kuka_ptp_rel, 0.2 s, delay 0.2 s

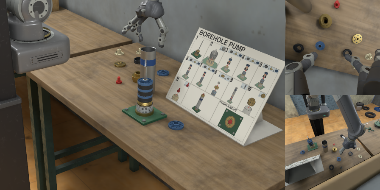R joints -5 47 12 86 -27 58 -99, 661 139 146, -3 -1 -100, -24 97 0, 87, tips 0 -60 176, 30 125 157, 0 50 178, -30 124 157. Torso joints 794. Base. Camera -523 -1358 806, 55 71 -44, 80 -60 2

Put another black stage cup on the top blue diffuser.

PTP_REL {A1 -3.44, A2 4.78, A3 -0.83, A4 -4.54, A5 0.31, A6 -1.03, A7 5.17}
GRIP(74.4)
SET_thumb({thumb_x 0.0, thumb_y 2.8, thumb_z 0.0})
SET_index({index_x 0.0, index_y -1.5, index_z 1.5})
SET_middle({middle_x 0.0, middle_y -3.7, middle_z 0.0})
SET_ring({ring_x 0.0, ring_y -1.5, ring_z 1.0})
